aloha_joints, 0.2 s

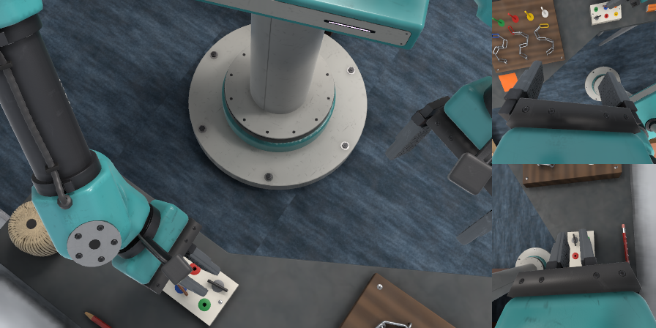R joints -13 45 98 56 28 67, 629 5 113, 23 72 -66, 96 -27 4, 20. L joints -13 4 127 -16 25 159, 501 228 311, 45 -29 -84, -65 -76 -8, 94. Camera 685 82 854, -28 -7 -96, -26 97 0
[-0.222, 0.063, 2.212, -0.273, 0.428, 2.775, 1.00, -0.218, 0.782, 1.706, 0.969, 0.489, 1.166, 0.21]

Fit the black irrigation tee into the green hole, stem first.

[-0.222, 0.063, 2.211, -0.270, 0.429, 2.772, 1.00, -0.173, 0.869, 1.647, 1.110, 0.581, 0.984, 0.21]
